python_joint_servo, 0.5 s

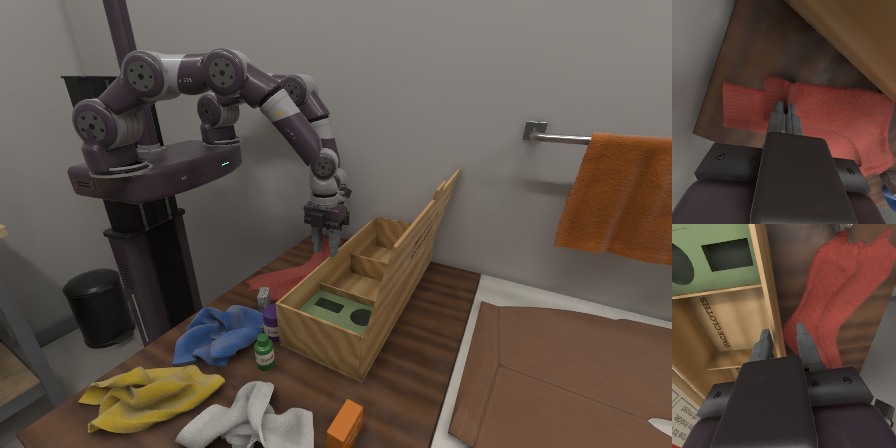R joints -17 53 22 66 0 38 114, 525 -44 134, 0 0 -100, -99 11 0, 36. L joints -3 62 21 81 1 16 15, 476 170 32, 1 -1 -100, 23 -97 1, 4. Torso joints 825. Base. Camera 797 -722 532, -31 86 -41, 94 34 -1
right.servo_j([-0.305, 0.928, 0.392, 1.153, -0.006, 0.668, 1.996])
right.gripper.move(0.036)
left.servo_j([-0.045, 1.086, 0.365, 1.406, 0.016, 0.274, 0.266])
left.gripper.move(0.004)
torso.move(0.825)
base.move(0.000, 0.000, 0.000)

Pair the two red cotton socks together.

right.servo_j([-0.304, 0.979, 0.363, 1.095, -0.008, 0.697, 2.055])
left.servo_j([-0.045, 1.086, 0.365, 1.406, 0.015, 0.275, 0.267])
left.gripper.move(0.000)
